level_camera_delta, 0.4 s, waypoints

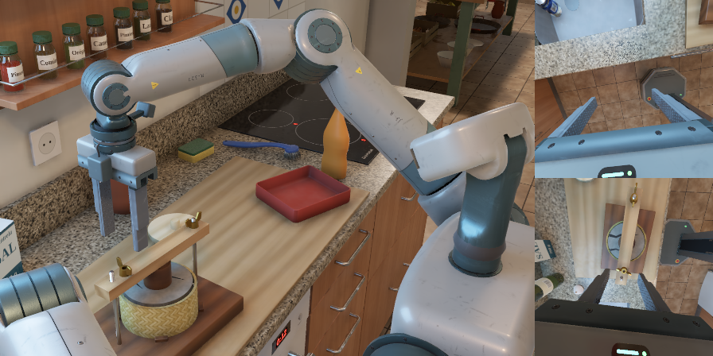R -224 605 908, 0 100 0, 82 0 -57, 65. L -186 627 432, 0 100 0, 50 0 87, 128. Base. Camera 1779, 1 48 88, 100 -2 0

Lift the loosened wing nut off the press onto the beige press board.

R497559493500530500500 L500500500500500500500 B500500500
